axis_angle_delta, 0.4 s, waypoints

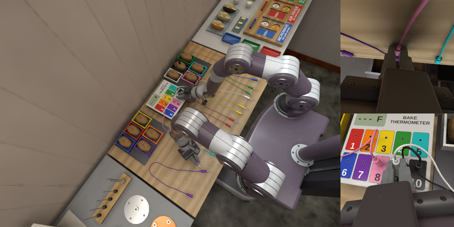R 575 -49 66, 75 20 -63, 28 -96 2, 12. L 300 223 18, -60 22 -77, -33 -94 -1, 11. Base. Camera 247 344 1017, 30 -26 -92, -83 -54 -12

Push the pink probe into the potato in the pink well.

right position: 0.0 0.0 0.0; rotation: -0.75 0.65 -0.16 0.2; gripper: 2.6
left position: 1.3 0.3 4.6; rotation: -0.19 -0.82 0.54 6.0; gripper: 0.0
base: 0.0 0.0 0.0
